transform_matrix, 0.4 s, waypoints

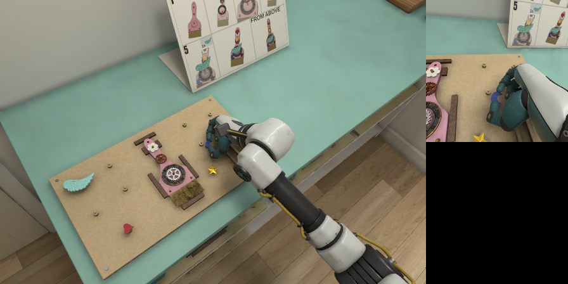R 580 -436 6, 29 33 -90, 76 -65 0, 10, tips 18 28 107, 18 64 109, 6 44 67, -10 40 60, -21 40 55. Base. Camera 343 -71 670, 29 -48 -83, -76 -64 10
matrix: 0.585 0.756 0.294 0.580 0.679 -0.655 0.333 -0.436 0.444 0.005 -0.896 0.006; gripper: 0.010; thumb: 0.018 0.028 0.107; index: 0.018 0.064 0.109; middle: 0.006 0.044 0.067; ring: -0.010 0.040 0.060; little: -0.021 0.040 0.055
base: 0.000 0.000 0.000

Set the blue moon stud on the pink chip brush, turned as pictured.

matrix: 0.580 0.761 0.290 0.580 0.683 -0.648 0.336 -0.434 0.444 0.003 -0.896 0.025; gripper: 0.000; thumb: 0.018 0.035 0.104; index: 0.020 0.054 0.105; middle: 0.006 0.044 0.064; ring: -0.010 0.041 0.057; little: -0.021 0.041 0.053
